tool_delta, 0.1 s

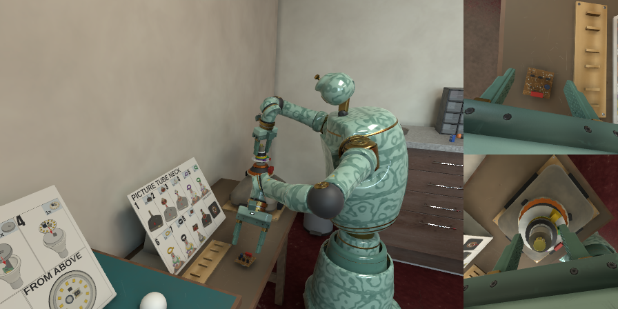R 140 407 1344, -13 98 17, 80 0 60, 60. L 51 593 868, -27 86 -42, -85 -1 53, 80. Base. Camera 665, 0 30 95, 100 0 0

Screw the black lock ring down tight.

R501500502500485500500 L500500500 B500500500
